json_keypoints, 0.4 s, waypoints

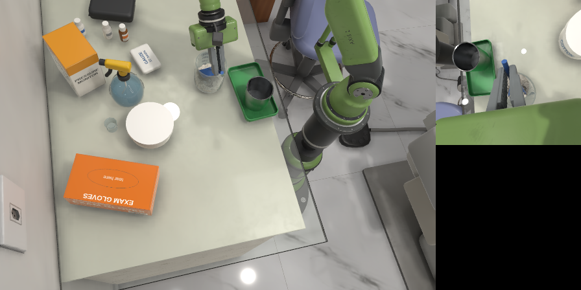R 362 -104 105, -9 54 -84, 99 17 0, 7. Camera 575 398 927, -19 -35 -92, -97 22 11
{"arm": {"points": [373.0, -168.6, 206.0, 348.3, -106.3, 105.5, 375.2, -101.6, 105.5]}}

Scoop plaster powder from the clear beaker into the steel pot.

{"arm": {"points": [362.8, -108.9, 230.5, 347.3, -80.1, 114.6, 367.0, -76.7, 114.5]}}
